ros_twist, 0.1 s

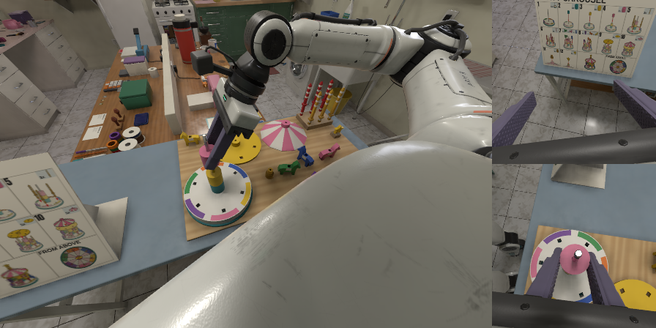R 392 -132 195, 16 47 -87, 95 -33 0, 40. L 234 419 351, 64 0 -76, 0 -100 0, 128. Base. Head -37 52. Camera 130 -46 497, 49 -38 -78, -61 -80 0

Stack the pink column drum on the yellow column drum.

right_twist: {linear: {x: 0.001, y: 0.001, z: -0.109}, angular: {x: 0.00, y: 0.00, z: 0.00}}
right_gripper: {position: 0.001}
left_twist: {linear: {x: 0.000, y: 0.000, z: 0.000}, angular: {x: 0.00, y: 0.00, z: 0.00}}
left_gripper: {position: 0.128}
cmd_vel: {linear: {x: 0.000, y: 0.000}, angular: {z: 0.00}}
head: {pan: 0.00, tilt: 0.00}
